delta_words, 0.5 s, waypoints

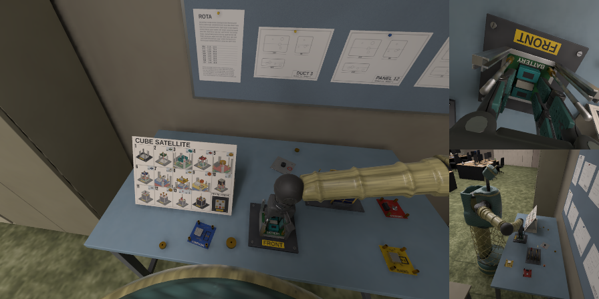R 189 689 344, 1 100 9, -99 0 14, 41. Base. Camera 744, 0 68 73, 100 0 0

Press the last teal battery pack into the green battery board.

R up 8 tipaway 0 B500500500
